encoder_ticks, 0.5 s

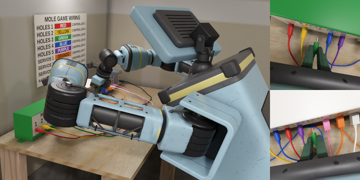R joints 135 23 -97 77 89 -78 46, 657 -116 58, 29 4 -96, 15 -99 0, 11. L joints 136 34 -96 93 -94 84 -112, 608 176 61, 28 5 -96, 16 -99 0, 12. Torso joints 316. Base. Camera -98 927 506, 44 -85 -30, -88 -48 6
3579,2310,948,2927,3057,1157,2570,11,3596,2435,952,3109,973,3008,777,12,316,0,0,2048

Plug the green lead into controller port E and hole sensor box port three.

3568,2298,949,2895,3057,1160,2552,0,3577,2426,955,3056,989,3000,724,0,316,0,0,2048
